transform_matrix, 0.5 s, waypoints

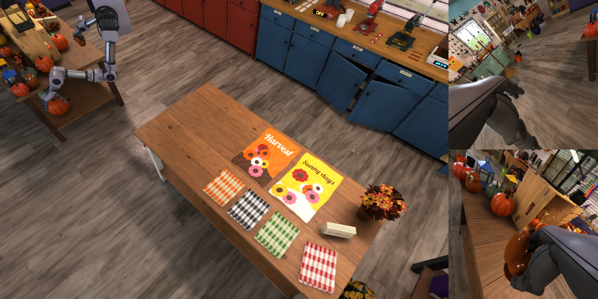R 383 -667 143, 0 0 -100, 87 -50 0, 43, tips 15 16 124, 23 76 125, 5 74 125, -12 66 121, -32 68 109. L 555 280 280, 0 0 -100, -100 0 0, 96, tips 15 12 123, 26 -105 124, 5 -106 125, -16 -106 122, -40 -102 103. Base. Camera -47 1817 1494, -22 -52 -83, -92 38 0
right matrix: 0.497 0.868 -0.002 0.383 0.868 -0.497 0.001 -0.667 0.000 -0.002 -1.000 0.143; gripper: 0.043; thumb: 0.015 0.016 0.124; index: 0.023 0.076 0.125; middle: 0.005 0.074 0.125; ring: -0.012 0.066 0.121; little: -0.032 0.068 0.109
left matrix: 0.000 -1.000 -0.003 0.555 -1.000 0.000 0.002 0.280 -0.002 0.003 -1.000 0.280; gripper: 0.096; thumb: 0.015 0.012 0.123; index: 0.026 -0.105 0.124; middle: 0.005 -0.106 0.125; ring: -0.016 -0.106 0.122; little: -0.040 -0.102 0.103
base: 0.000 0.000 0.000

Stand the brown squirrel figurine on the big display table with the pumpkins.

right matrix: 0.497 0.868 -0.003 0.384 0.868 -0.497 -0.001 -0.667 -0.002 -0.002 -1.000 0.143; gripper: 0.028; thumb: 0.019 0.053 0.113; index: 0.021 0.053 0.119; middle: 0.005 0.061 0.121; ring: -0.013 0.064 0.121; little: -0.033 0.068 0.109
left matrix: 0.000 -1.000 0.000 0.556 -1.000 0.000 0.000 0.280 0.000 0.000 -1.000 0.280
base: 0.008 -0.016 -0.070
